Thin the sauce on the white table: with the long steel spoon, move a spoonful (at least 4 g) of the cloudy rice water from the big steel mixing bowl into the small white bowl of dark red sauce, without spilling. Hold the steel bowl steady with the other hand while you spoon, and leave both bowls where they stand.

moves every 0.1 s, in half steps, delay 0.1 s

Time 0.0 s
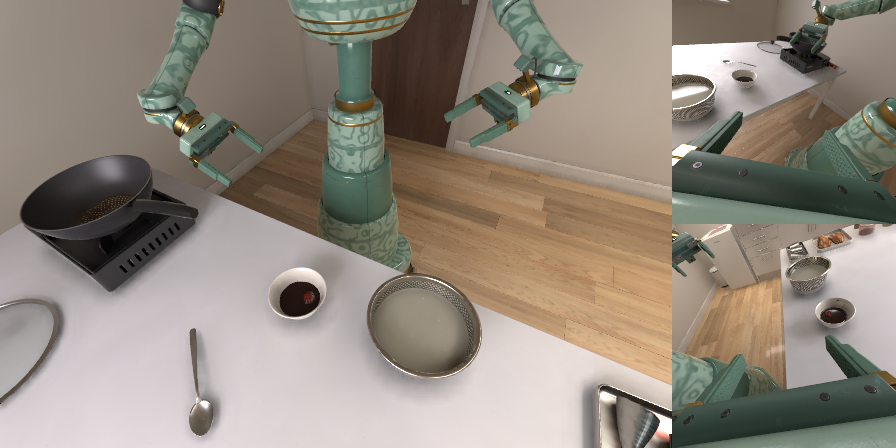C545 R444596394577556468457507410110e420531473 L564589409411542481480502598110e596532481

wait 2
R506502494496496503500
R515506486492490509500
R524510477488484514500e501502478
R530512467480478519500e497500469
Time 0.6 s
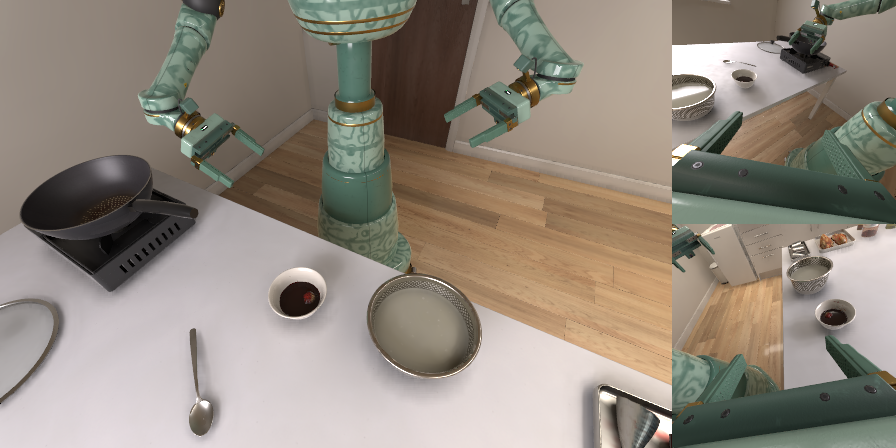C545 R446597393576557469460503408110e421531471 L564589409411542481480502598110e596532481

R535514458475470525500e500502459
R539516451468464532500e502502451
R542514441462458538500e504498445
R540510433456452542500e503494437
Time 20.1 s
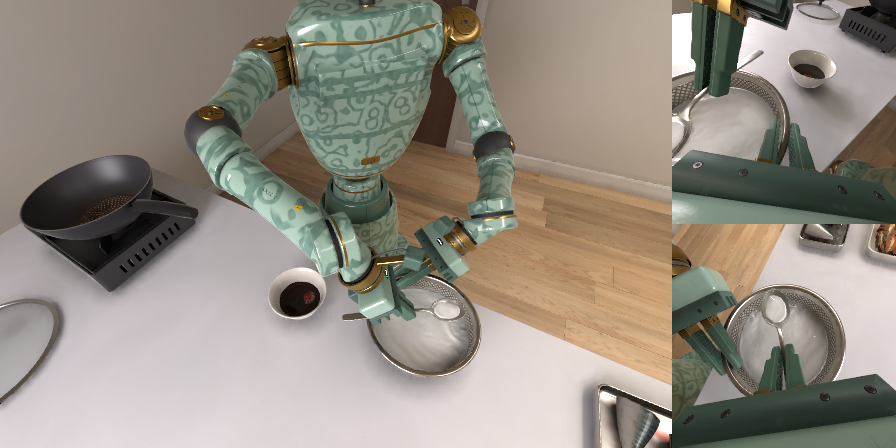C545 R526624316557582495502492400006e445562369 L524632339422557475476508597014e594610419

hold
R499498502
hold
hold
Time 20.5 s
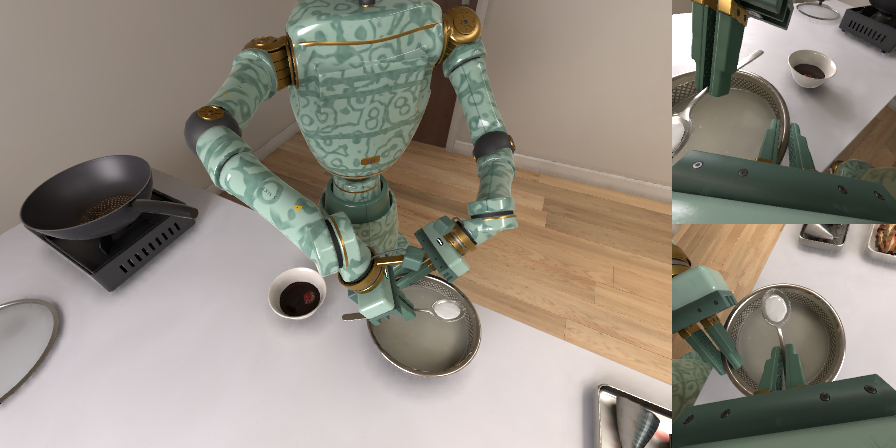C545 R526624317556582495502492400006e445562369 L524632339422557475476508597014e594610419

hold
hold
hold
hold
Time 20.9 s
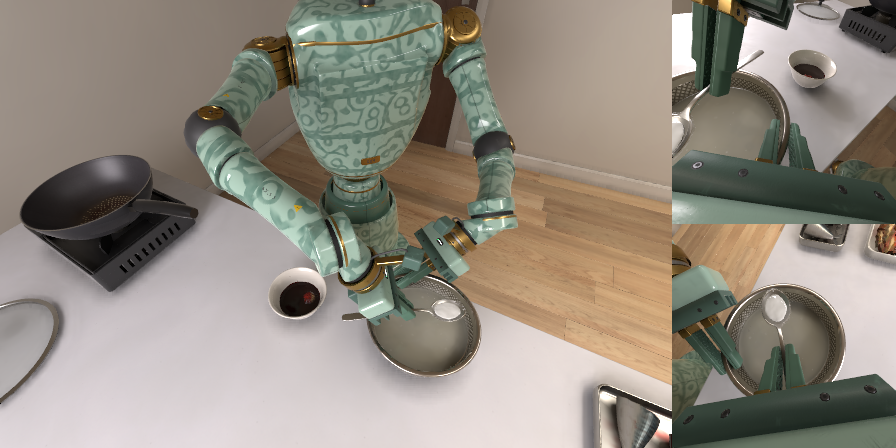C545 R526624317556582495502492400006e445562369 L524632339422557475476508597014e594610419

hold
hold
hold
hold
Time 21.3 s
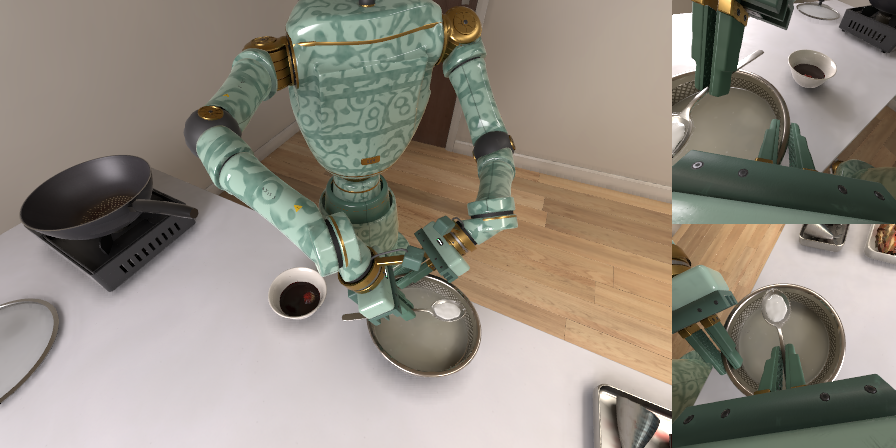C545 R526624316556582495502492400006e445562369 L524632339422557475476508597014e594610419

hold
hold
hold
hold
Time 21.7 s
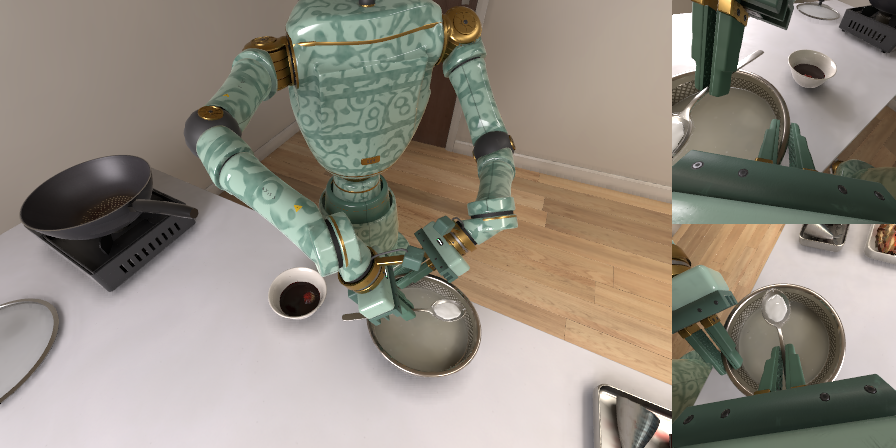C545 R526624317556582495502492400006e445562369 L524632339422557475476508597014e594610419

R493498505498502499500
R485496510499504497500
R476496514499506497500
R467496518500510500500
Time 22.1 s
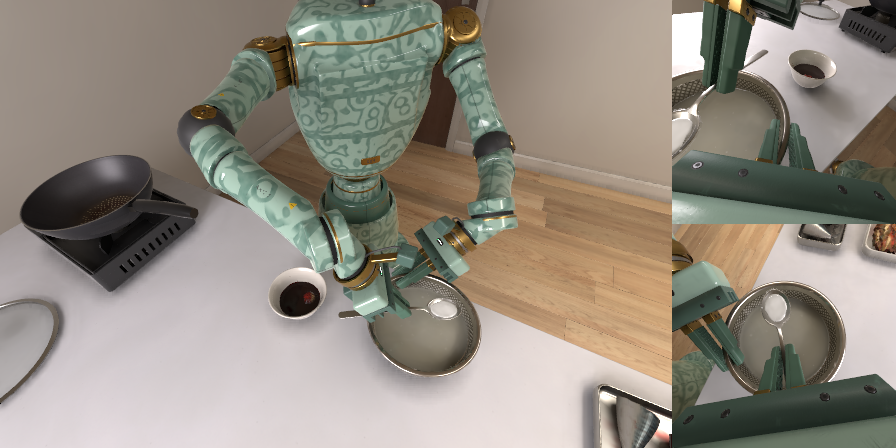C545 R524624317557582494500492400006e442562370 L524632339422557475476508597014e594610419

R458496522500514500500
R449496526501516498500e438478520
R436498533503520499500
R428498538502522501500
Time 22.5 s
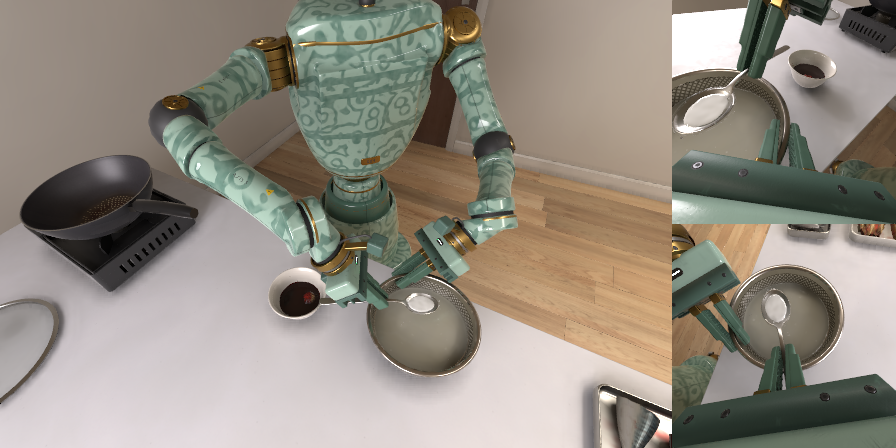C545 R513623323556581486488492401006e431559373 L524632339422557475476508597014e594610419

R421496543501524503500
R414496546503528504500
R414498546503528504500
R414498546503528504500
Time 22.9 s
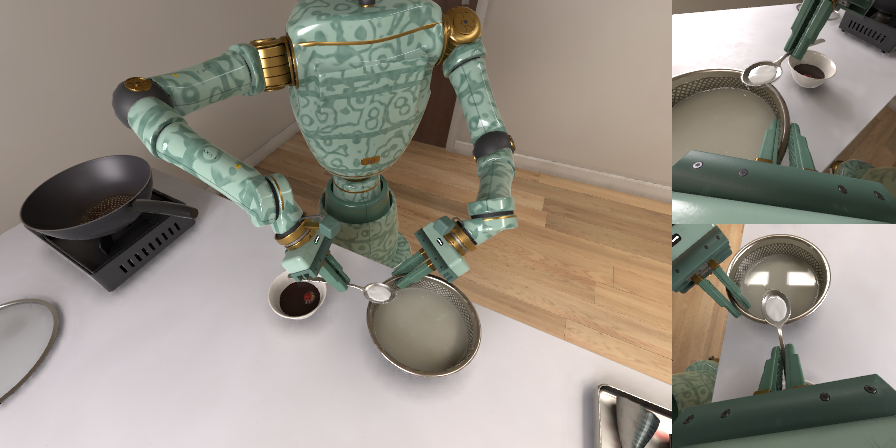C545 R498623331552582477471492405006e413554382 L524632339422557475476508597014e594610419

R414498546503530504500
R416498542502530505500
R423498539501526503500
R432500535501524503500
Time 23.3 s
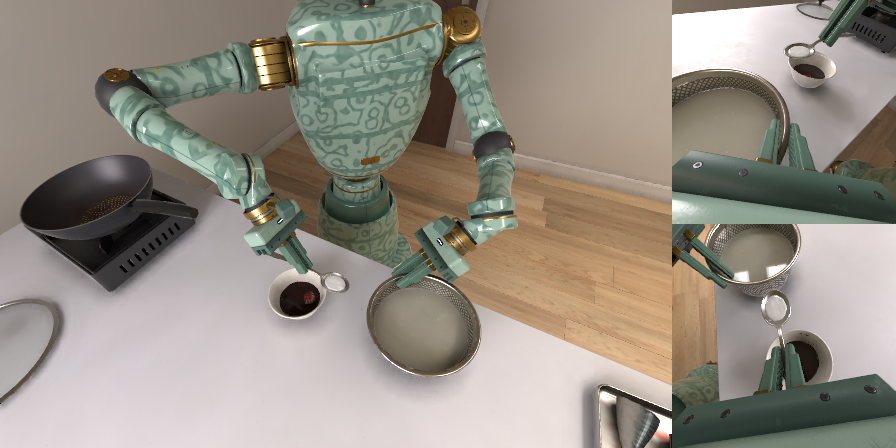C545 R479622340544584467450492414006e397554396 L524632339422557475476508597014e594610419

R439508530501522503500
R449516526499518502500
R456520521499514502500
R465518517500512500500
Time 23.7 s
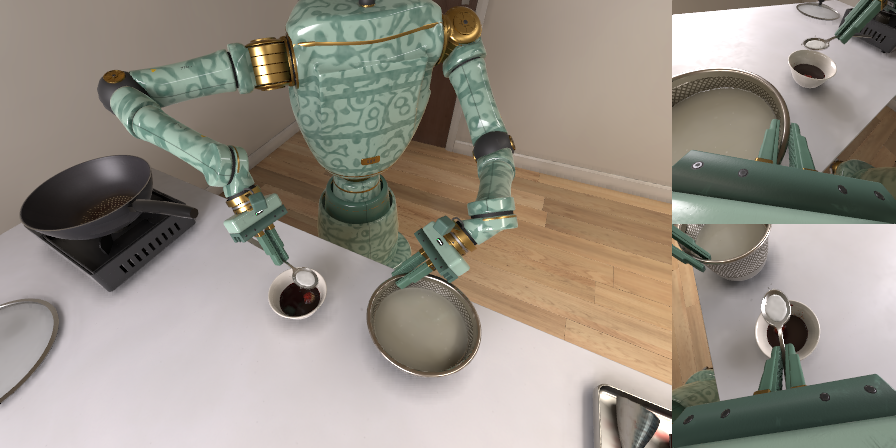C545 R465624347537584460437492423006e388559409 L524632339422557475476508597014e594610419

R477520512501508498500
R486520508501506498500
R492516502508504507500
R497508501517500519500
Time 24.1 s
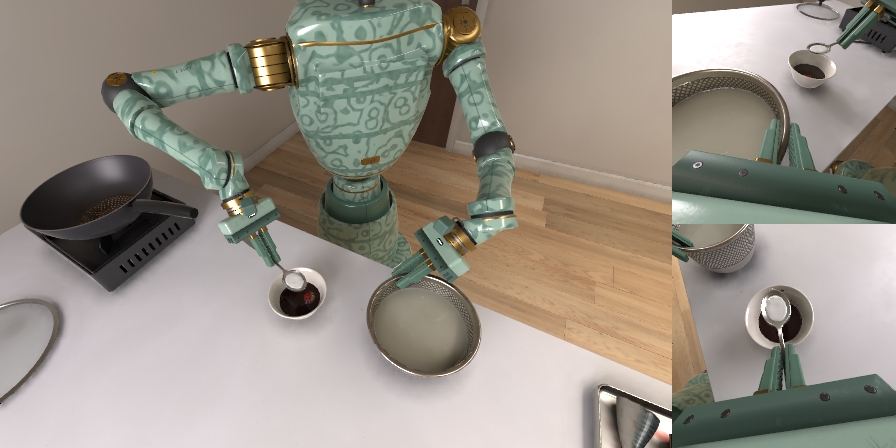C545 R460629350535584458432492427006e385561414 L524632339422557475476508597014e594610419

R504496497525500528500
R507486495531500531500
R508482493532500532500
R507480492531500534500
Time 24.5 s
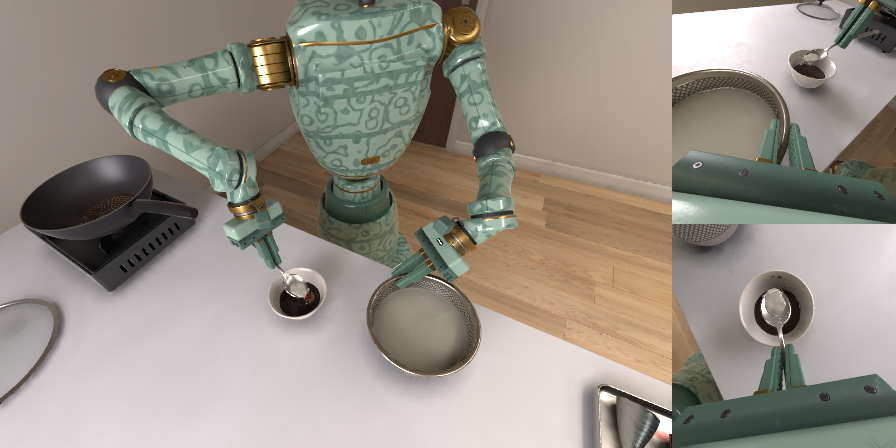C545 R460629349516596477433494426006e392556402 L524632339422557475476508597014e594610419

R507478492530500533500
R507478495530500533500
R506480497525500528500
R505484496520500521500
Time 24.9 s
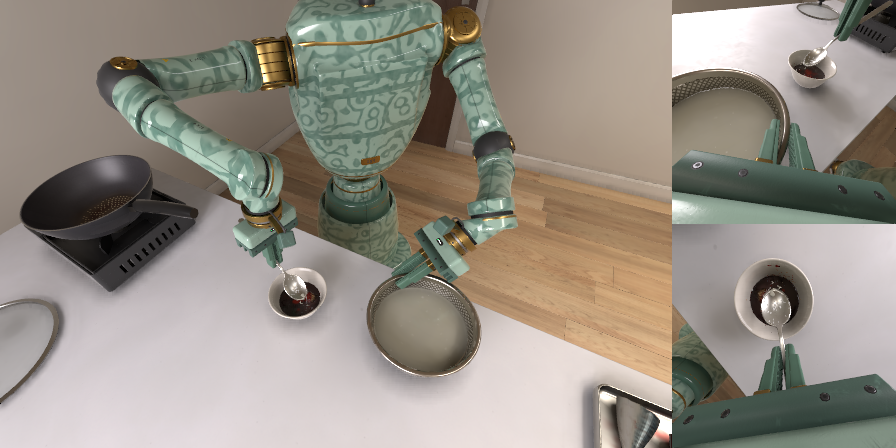C545 R462624348492600500434495425006e408547387 L524632339422557475476508597014e594610419

R504490497512500511500
R502496501503500504500
hold
hold
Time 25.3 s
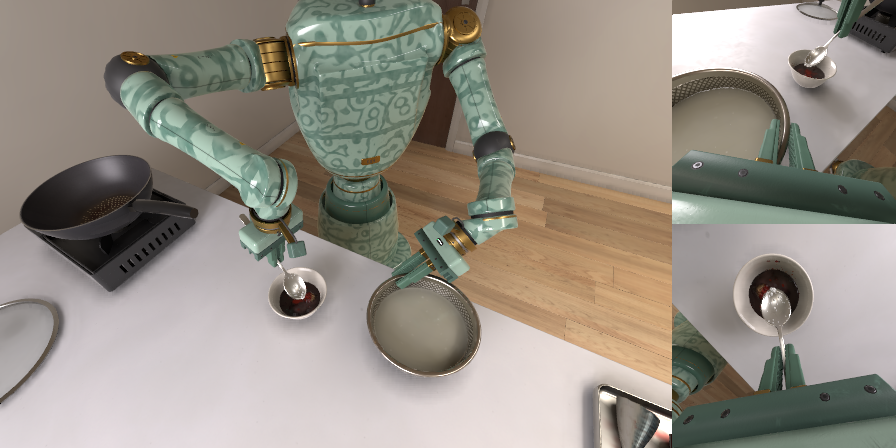C545 R463623347485599508435496425006e416544382 L524632339422557475476508597014e594610419

hold
hold
hold
hold
